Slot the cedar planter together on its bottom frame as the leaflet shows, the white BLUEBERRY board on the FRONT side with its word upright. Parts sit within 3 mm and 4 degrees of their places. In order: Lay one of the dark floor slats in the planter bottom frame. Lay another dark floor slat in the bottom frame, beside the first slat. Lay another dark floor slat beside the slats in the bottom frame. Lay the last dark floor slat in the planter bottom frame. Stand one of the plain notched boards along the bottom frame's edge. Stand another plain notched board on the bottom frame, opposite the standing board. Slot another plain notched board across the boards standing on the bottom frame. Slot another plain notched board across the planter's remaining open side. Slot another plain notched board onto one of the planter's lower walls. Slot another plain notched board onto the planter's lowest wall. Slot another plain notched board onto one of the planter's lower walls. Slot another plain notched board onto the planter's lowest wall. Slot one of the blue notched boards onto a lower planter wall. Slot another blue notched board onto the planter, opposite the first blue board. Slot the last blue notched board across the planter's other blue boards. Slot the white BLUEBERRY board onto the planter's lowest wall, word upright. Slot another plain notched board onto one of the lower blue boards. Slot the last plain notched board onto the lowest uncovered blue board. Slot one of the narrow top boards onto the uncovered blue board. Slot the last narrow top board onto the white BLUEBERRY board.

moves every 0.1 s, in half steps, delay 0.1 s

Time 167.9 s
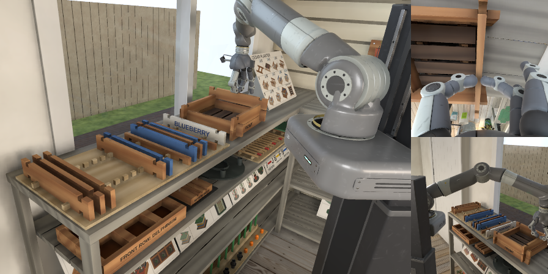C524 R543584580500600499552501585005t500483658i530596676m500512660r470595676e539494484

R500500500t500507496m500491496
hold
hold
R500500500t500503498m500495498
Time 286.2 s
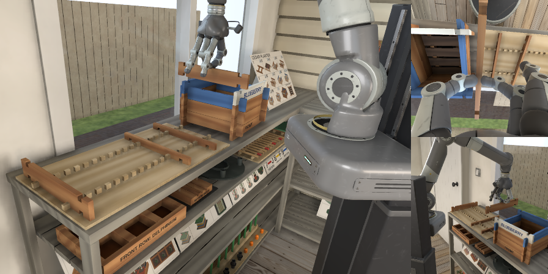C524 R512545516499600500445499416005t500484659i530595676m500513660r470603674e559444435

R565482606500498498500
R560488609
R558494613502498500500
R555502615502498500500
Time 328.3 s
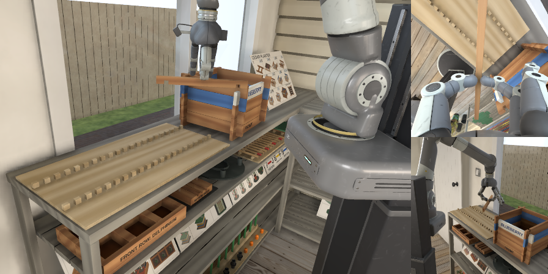C524 R505549487499600500486500599005t500483659i530604673m500512661r470599675e554441409

R590464570500450498500
R587472576498450498500
R584480581501450496500
R577490586500452498500
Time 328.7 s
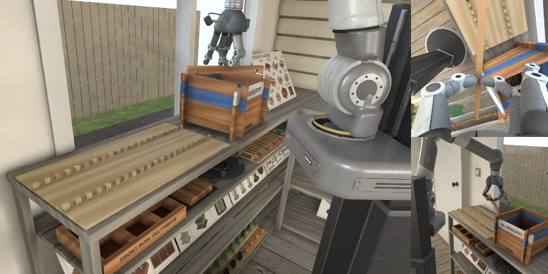C524 R526541502499600499449500586005t500483659i530604673m500512661r470599675e562439417

R575498588500454498500
R570508589500458498500
R562514589502462500500
R552520581502474500500
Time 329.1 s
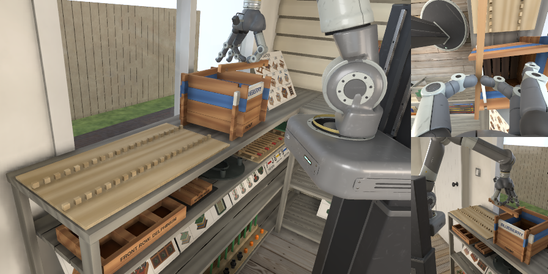C524 R542541521500600499422501563005t500483659i530604673m500512661r470599675e555443428

R540524569502486498500
R527526550502494498500
R516526534502498500500
R507524518
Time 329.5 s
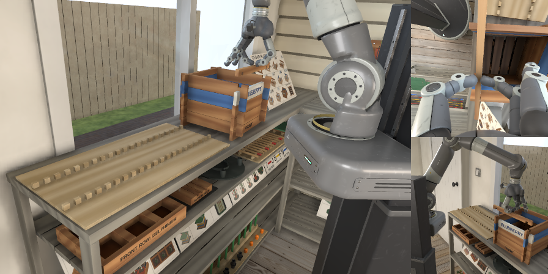C524 R552546537501600499414502552005t500483659i530604673m500512661r470599675e550449443

R501522506t500508495i500504497m500491495
R498514500
hold
hold
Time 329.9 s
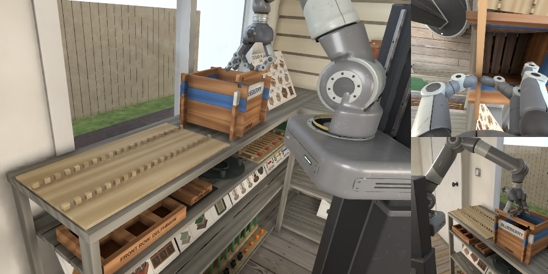C524 R553551539501600499414501552005t500483659i530602674m500512661r470599675e549451446

hold
hold
R500500500e492502498
R498504500
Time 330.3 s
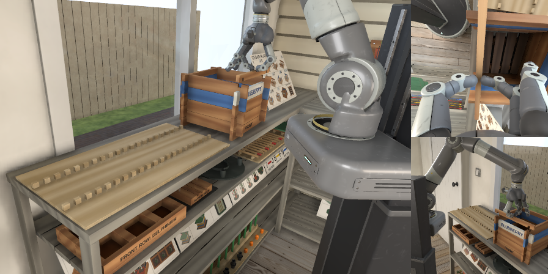C524 R553551539500600499414501552005t500484658i530602674m500512661r470599675e549451445

R496510501502500500500
R500510502
R500508500
R500510500
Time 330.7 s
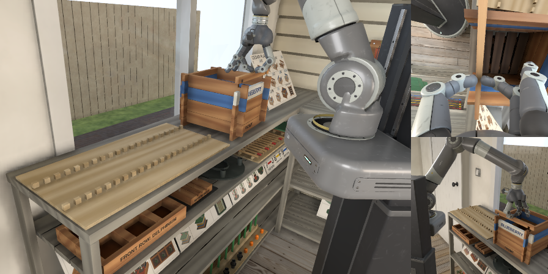C524 R552552539500600500414500552005t500484658i530602674m500512661r470599675e548452445

R500510500
R500510500
R500510500
R500510500
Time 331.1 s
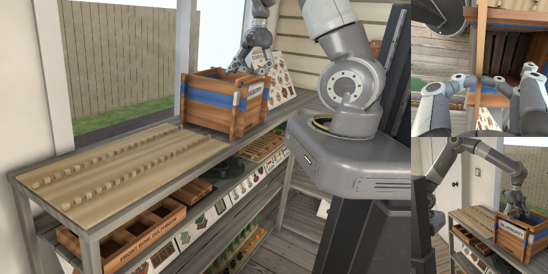C524 R552555540500600500414500552005t500484658i530602674m500512661r470599675e547452446

R500508500
R500508498
R500510498
R500510500
